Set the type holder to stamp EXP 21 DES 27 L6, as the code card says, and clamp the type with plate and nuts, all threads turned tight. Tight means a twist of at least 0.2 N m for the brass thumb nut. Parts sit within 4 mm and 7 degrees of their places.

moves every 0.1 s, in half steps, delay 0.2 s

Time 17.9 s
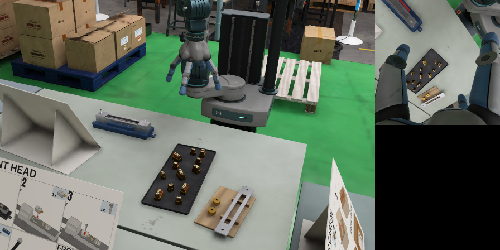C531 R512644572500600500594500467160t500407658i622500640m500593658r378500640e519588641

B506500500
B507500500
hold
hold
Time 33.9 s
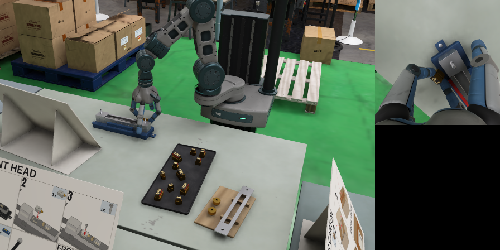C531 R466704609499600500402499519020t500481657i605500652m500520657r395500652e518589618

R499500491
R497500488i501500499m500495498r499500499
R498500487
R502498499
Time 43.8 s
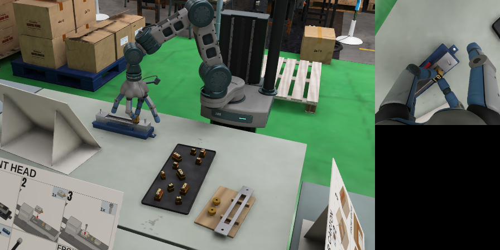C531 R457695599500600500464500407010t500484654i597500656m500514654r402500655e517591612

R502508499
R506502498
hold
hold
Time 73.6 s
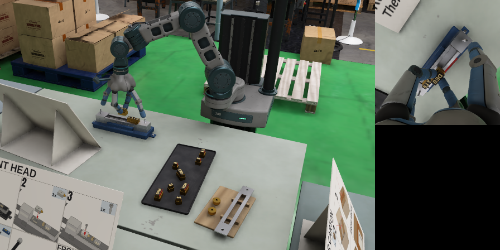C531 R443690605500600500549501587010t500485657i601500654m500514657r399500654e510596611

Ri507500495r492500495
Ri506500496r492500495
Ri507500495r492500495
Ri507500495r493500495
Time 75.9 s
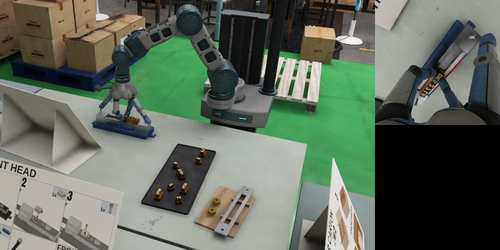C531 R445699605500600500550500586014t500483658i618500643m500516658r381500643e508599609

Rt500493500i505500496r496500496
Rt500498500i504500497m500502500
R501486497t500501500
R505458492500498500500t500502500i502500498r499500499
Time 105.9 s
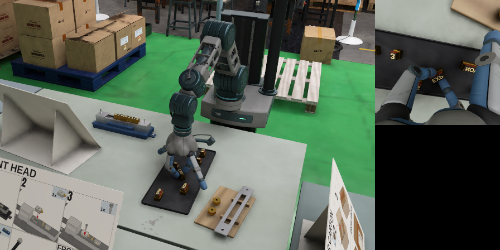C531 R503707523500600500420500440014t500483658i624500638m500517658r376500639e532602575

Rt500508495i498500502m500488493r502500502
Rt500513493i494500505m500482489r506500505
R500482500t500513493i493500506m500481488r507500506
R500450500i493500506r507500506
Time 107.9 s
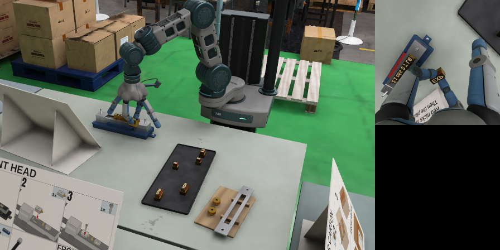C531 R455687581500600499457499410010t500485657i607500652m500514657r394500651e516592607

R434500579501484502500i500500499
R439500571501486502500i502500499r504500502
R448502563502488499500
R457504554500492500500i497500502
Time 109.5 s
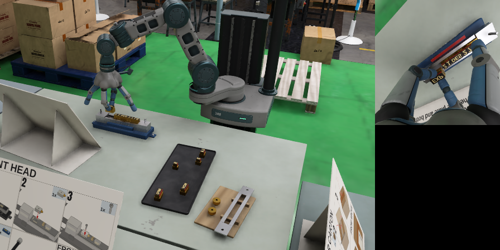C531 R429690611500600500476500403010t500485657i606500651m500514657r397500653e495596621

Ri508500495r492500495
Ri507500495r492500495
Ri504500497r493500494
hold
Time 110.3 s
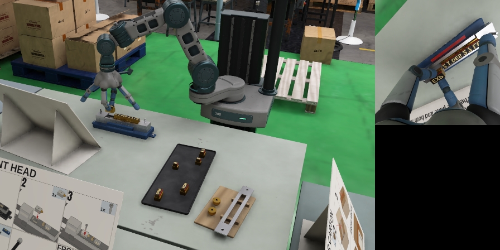C531 R429690611500600500476500403010t500485657i618500643m500514657r382500642e495595621

R503516501
R502514499
R502514499
R500514500
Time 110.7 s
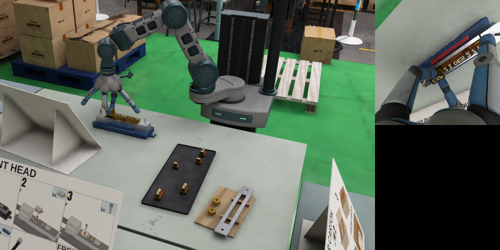C531 R430695611500600500477500403010t500485657i618500643m500514657r382500642e493596621

R500514500
R500512500
R500508500
hold
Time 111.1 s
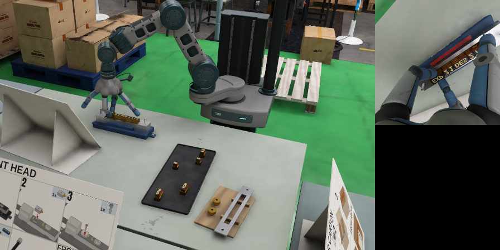C531 R430698611500600500477500403010t500485657i618500643m500514657r382500642e492597620

hold
R501500502t500508496i502500498m500486492r496500497
Rt500503499i501500499m500495498r499500499
Rt500499500i499500500m500501500r501500500
Rt500497500i499500501m500503500
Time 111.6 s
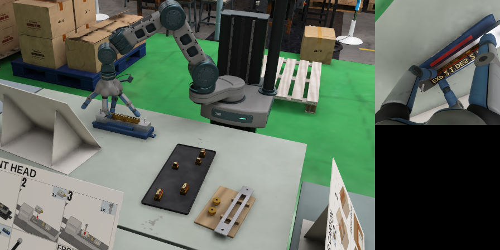C531 R430699611500600500477500403010t500485657i619500643m500514657r380500641e492597620

Rt500495500m500505500r501500501
Rt500491500i503500498m500509500r497500499
Rt500493500i504500497
Ri504500496m500505500r496500497
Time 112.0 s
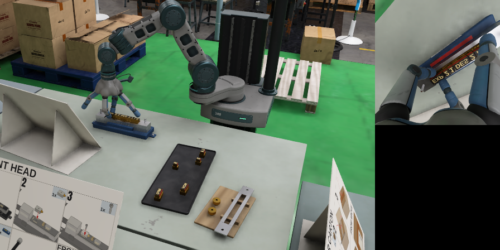C531 R430699611500600500477500403018t500481657i618500643m500519657r382500642e492597620

Ri503500497m500501500r497500498
hold
R499498498r498500499
R500482500i501500499
R500464500
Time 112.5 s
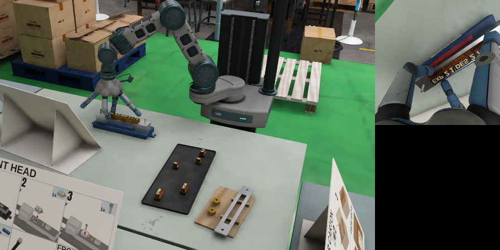C531 R430699611500600500477500403030t500475657i623500639m500524657r376500639e492597620

R500458500
R500464500
R500480500
hold
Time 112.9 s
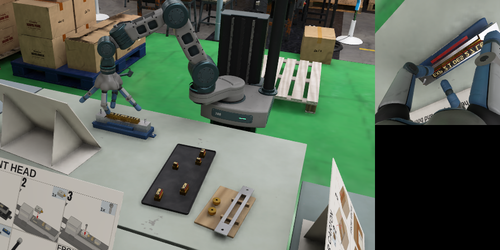C531 R430691611499600500477500403030t500475657i624500638m500524657r376500638e494596621

hold
hold
Rt500497501i499500501m500504501r502500501
Rt500480506i492500507m500520506r508500507
Rt500458506i481500514m500545506r519500514
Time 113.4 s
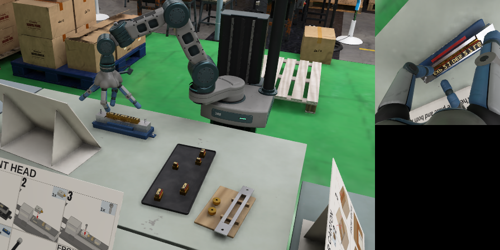C531 R430690611500600500477500403030t500475657i624500638m500524657r376500638e495595621

Rt500444500i474500516m500559500r526500516
Rt500455495i477500513m500551494r523500513
Rt500471494m500531493
hold
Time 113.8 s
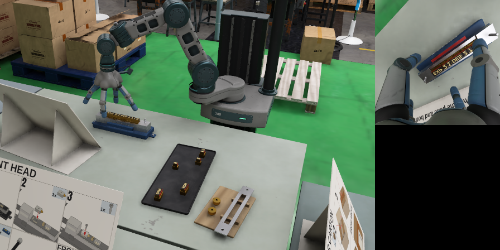C531 R430690611500600500477500403128t500426663i604500653m500572663r396500653e495595621

hold
hold
R517488482500498500500t500512500i487500500m500488500r513500500
R534478461500496500500m500488500
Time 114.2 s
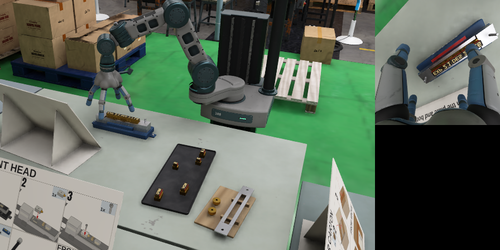C531 R430690611500600500477500403160t500406658i594500657m500593658r406500657e495595621

R555482438503494501500t500510499i489500499m500489499r511500499
R569494422502494499500t500510499i490500499m500490499r511500499
R577500412500494500500t500511500i489500500m500489500r512500500
R578500411500492500500t500512500i488500500m500488500r513500500
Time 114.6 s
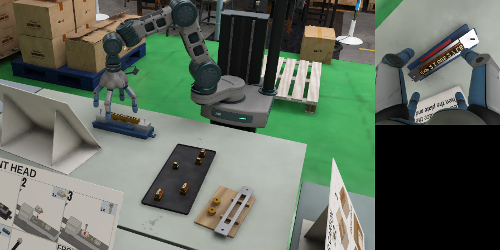C531 R438687601499600501480500402143t500419658i581500658m500581658r419500657e502593618

R578498411499490498500t500512500i488500500m500488500r513500500
R578498411499490498500t500511500i488500500m500488500r513500500
R581500412499490498500t500511500i488500500m500488500r513500500
R580500410500488500500t500512500i488500500m500488500r512500500
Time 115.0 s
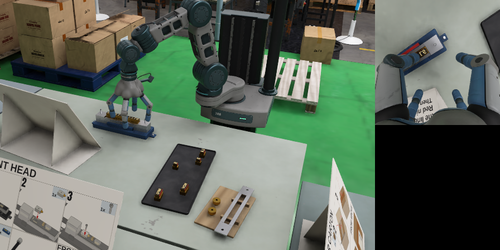C531 R455687582499600500486500401113t500434658i567500657m500567657r434500657e514591611

R578500411500488500500t500512500i488500500m500488500r512500500
R578500411499488498500t500512500i488500500m500488500r512500500e537502462
R578500411499488498500t500511500i488500500m500488500r512500500
R580500410499488498500t500505500i495500500m500495500r505500500
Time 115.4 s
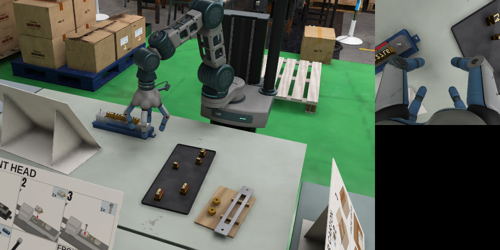C531 R473687562499600500494500400085t500449658i553500658m500553658r449500657e523591604

R578500411500488500500t500504500i495500500m500495500r505500500
R578500411500488500500t500503499i496500499m500496499r503500499
R580500410499488498500t500507498i489500498m500489498r510500498
R578500411499488498500t500503499i496500499m500496499r503500499
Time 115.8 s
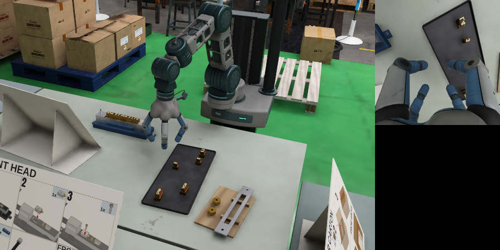C531 R490687542499600501503501400068t500457658i545500658m500544658r457500657e530592595

R578500411499488498500t500499501i500500501m500500501r499500501
R580500410498488501500t500497501i503500501
R578500411498488501500
R578500411497490499500m500501500
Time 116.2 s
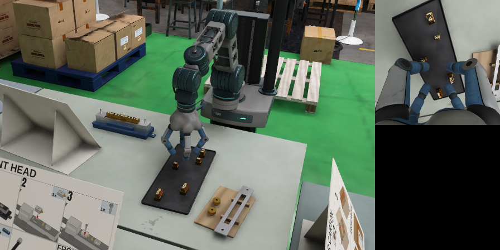C531 R507687523500600501512501401061t500460657i540500657m500540657r461500657e536595584

R578500411499490498500
R578500411499490498500
R578502414497490499500
R573502417498492501500
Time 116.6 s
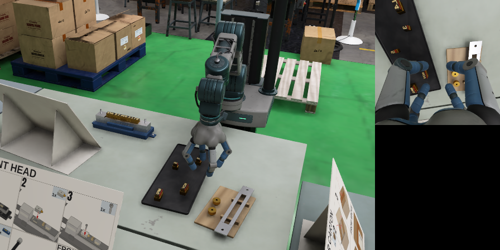C531 R524686503500600501520501402063t500459657i541500657m500541658r459500658e542601572

R565506424498492501500
R557516434497494499500
R542530451497496499500
R528540465497496499500
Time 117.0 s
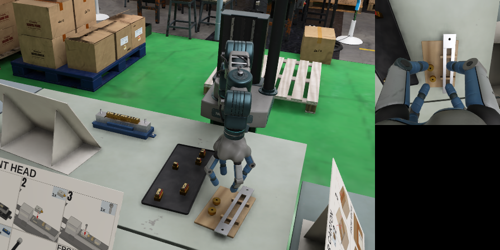C531 R540688486500600501526501403063t500459657i541500657m500541657r459500658e548613558

R514542481
R503536493
R499520498
R498508501500500500500
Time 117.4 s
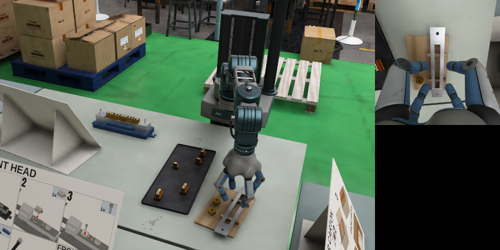C531 R545696480500600500528500404063t500459657i541500657m500541657r459500658e551623551

hold
hold
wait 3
R498512497
R495526496
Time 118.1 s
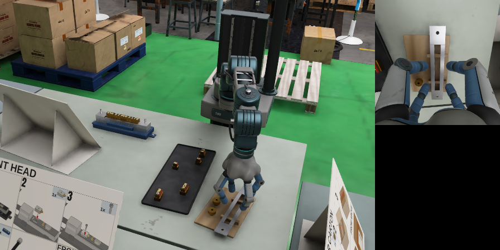C531 R545698480500600500528500404063t500459657i541500657m500541657r459500658e551624551

R496532498
R500528500
R501522502
R500516500
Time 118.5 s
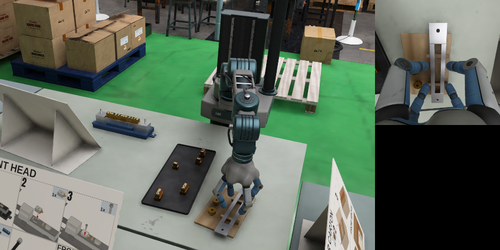C531 R545702479500600500528500404063t500459657i541500657m500541657r459500658e551626550

R500510500
R500504500
R500502500
hold
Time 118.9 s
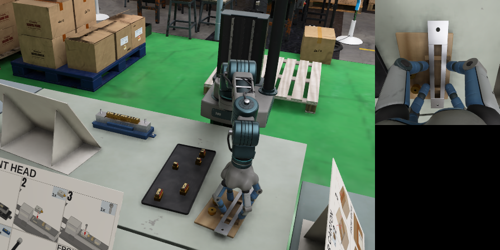C531 R545706479500600500528500404063t500459657i541500657m500541657r459500658e551626550

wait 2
Rt500505500i495500500m500495500r505500500
hold
Rt500505500i495500500m500495500r505500500
Rt500501500i499500500m500499500r501500500
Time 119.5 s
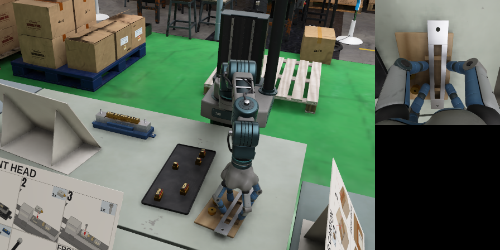C531 R545706479500600500528500404062t500460657i540500657m500540657r460500658e551627550

Rt500504498i492500497m500492497r508500497
hold
R500486500t500505499i491500498m500492498r509500498
R498462501t500504500i494500499m500494499r507500499
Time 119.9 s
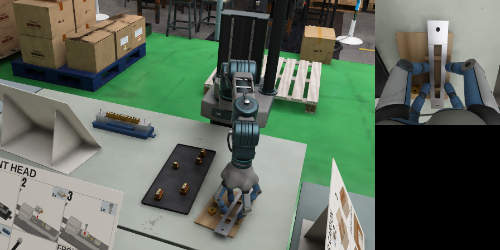C531 R545706479500600500528500404051t500465657i536500657m500535657r465500657e551627550

R492432510500504500500t500504499i494500498m500493498r508500498
R480410525500508500500t500505499i493500498m500492498r508500498
R461418547500514500500t500506499i493500498m500492498r507500498
R455454555502516499500t500500502i502500503m500502503r499500503
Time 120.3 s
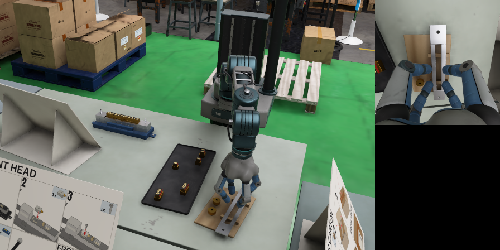C531 R544696481500600500526500404039t500470656i528500655m500527655r473500655e550623551

R472484535t500500503i503500504m500503504r498500504
Rt500500502i502500503m500502503r499500503
Rt500504500i498500501m500498501r503500501
R500500500500500500500t500506500i496500500m500496500r505500500
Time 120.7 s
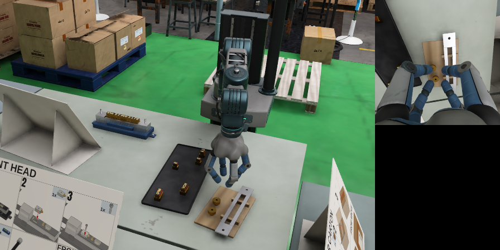C531 R537687489500600500519500402036t500472658i527500657m500526657r474500657e547611560

R498498501i496500500m500495500r505500500
Rt500505500i496500500m500496500r505500500
Rt500505500i496500500m500495500r505500500
Rt500505500i496500500m500495500r505500500
